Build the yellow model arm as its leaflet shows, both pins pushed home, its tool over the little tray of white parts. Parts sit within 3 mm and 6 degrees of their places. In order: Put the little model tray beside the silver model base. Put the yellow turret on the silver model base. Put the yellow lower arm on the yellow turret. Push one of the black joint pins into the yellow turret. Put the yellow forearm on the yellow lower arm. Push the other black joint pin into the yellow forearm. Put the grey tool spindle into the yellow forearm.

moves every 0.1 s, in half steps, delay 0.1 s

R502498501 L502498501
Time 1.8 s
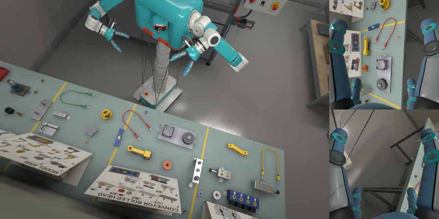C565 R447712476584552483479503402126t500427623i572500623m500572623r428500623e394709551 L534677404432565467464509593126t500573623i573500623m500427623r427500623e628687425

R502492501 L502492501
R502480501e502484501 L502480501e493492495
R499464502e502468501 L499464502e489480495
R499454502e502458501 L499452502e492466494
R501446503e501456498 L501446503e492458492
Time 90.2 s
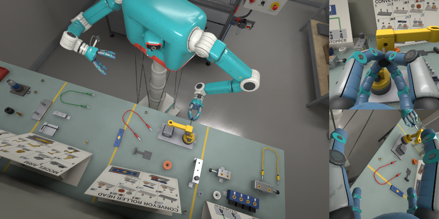C565 R437689411584552482477503403126t500427623i572500623m500572623r428500623e386686487 L561724346467502406428435524011t500511621i511500623m500487622r487500622e631675383

hold
hold
hold
L500500500
hold
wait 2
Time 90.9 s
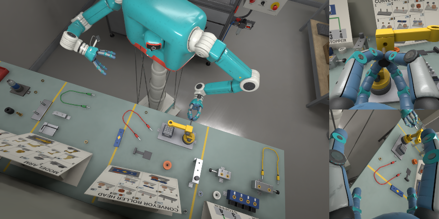C565 R437689411584552482477503403126t500427623i572500623m500572623r428500623e386686487 L560725346467502406428435524011t500511621i511500623m500487622r487500622e630675383

L494498493497498501500e493510495
L488498486497496501500e490516493
L487498484497496501500e491514492
L490498483e491510492
L494498482e496502494
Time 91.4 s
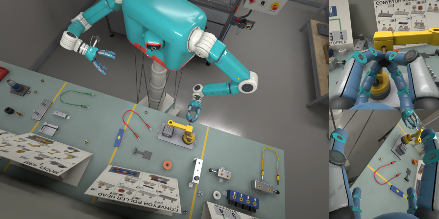C565 R437689410584552482477503403126t500427623i572500623m500572623r428500623e386686487 L558725343469500405428435523011t500511621i511500623m500487622r487500622e629677382

L496496483e496500494
hold
L499498497
hold
hold
L498498490
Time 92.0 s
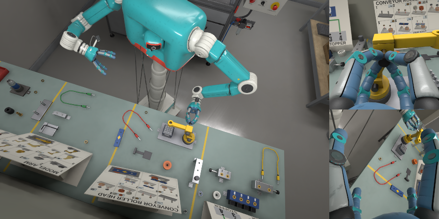C565 R437689411584552482477503403126t500427623i572500623m500572623r428500623e386686487 L557725340469500405428435523011t500511621i511500623m500487622r487500622e628678381

L493498475
L491498470
L493498475
L495496485
hold
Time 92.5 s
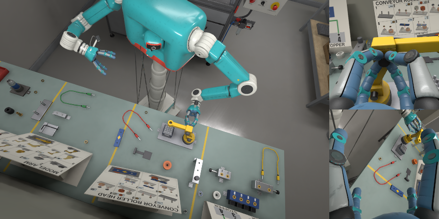C565 R437689410584552482477503403126t500427623i572500623m500572623r428500623e386686487 L555725335469500405428435523011t500511621i511500623m500487622r487500622e627678378

hold
hold
L501498503t500491495i483500490m500516491r516500491
Lt500499500i499500500m500501500r501500500
L501498503t500501500i501500500m500499500r499500500
L501498503t500502500i502500500m500498500r498500500
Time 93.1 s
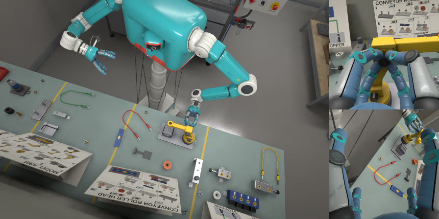C565 R437689411584552482477503403126t500427623i572500623m500572623r428500623e386686487 L555725335469500405428435523014t500512622i513500623m500485623r486500623e627678378

Lt500503499i503500499m500497499r497500499
Lt500509500i510500500m500492500r492500500
L501498503t500514501i518500500m500486501r485500500
L503498503i519500499m500490501r488500500
L504498510i512500499r493500500
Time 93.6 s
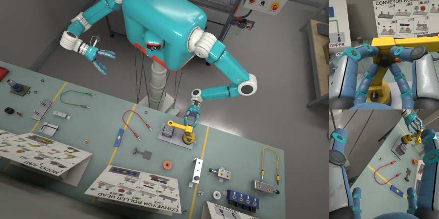C565 R437689411584552482477503403126t500427623i572500623m500572623r428500623e386686487 L555725335469500405428435523035t500524623i524500623m500476623r476500623e627678378

L506498518i503500500m500498500
L505498519t500501500i498500501m500499500
L506498518m500499500
hold
hold
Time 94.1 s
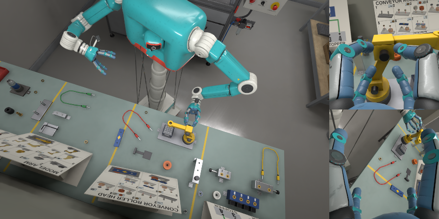C565 R437689411584552482477503403126t500427623i572500623m500572623r428500623e386686487 L557725339469500405428435523043t500528623i530500623m500472623r472500623e628678380

hold
L510498524499500493500t500509500i508500500m500491500r491500500
L521500548495500485500
L538504568496502474500
L554510573500506463500e521466518
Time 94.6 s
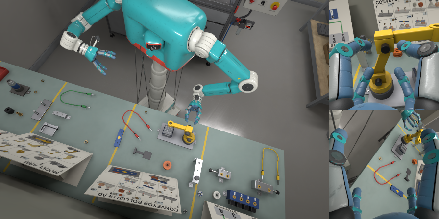C565 R437689410584552482477503403126t500427623i572500623m500572623r428500623e386686487 L560725346469501405423441524058t500536623i535500623m500465623r465500623e629677383

L567518557506514459500
L574522529513520460500
L571522497516526461500
L559518468517530464500
L546514443519532465500
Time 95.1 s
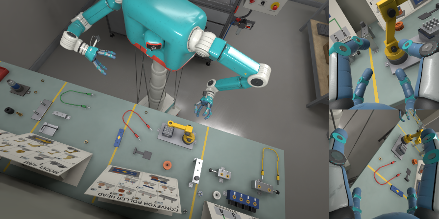C565 R437689411584552482477503403126t500427623i572500623m500572623r428500623e386686487 L577731354457523413412470536061t500537623i537500623m500463623r463500623e634660381

L534508425518532467500
L522502412515532465500
L511498403513532464500
L501494396512530462500
L492490395512528462500
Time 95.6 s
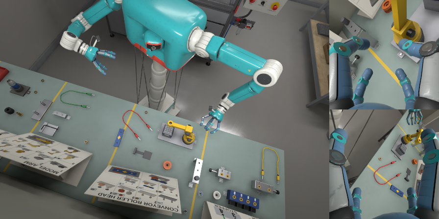C565 R437689411584552482477503403126t500427623i572500623m500572623r428500623e386686487 L584734332445551434420492560061t500537623i537500623m500463623r463500623e625637366

L484486393510524461500
L479484396508522460500
L476484398508518460500
L473484400510514461500
L468482402510512461500
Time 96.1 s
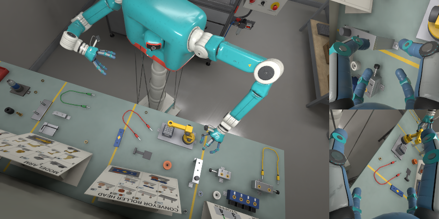C565 R437689411584552482477503403126t500427623i572500623m500572623r428500623e386686487 L578731303456575450436513576061t500537623i537500623m500463623r463500623e618627361

L466480401510510461500
L466482401512506462500
L464484405513504460500
L462486410515502461500
L462490421516500463500
